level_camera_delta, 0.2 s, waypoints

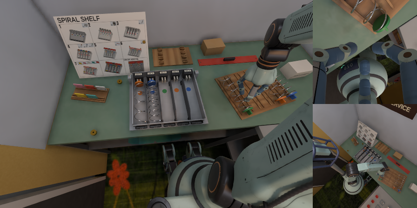R 398 470 264, 13 96 -26, 49 -29 -82, 27, tips 0 -22 147, 19 11 147, -19 11 147. Base. Camera 602, 0 90 43, 100 0 0

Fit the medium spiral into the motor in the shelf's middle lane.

R554532484498524498499t500500500i500500500m500500500 B499500500
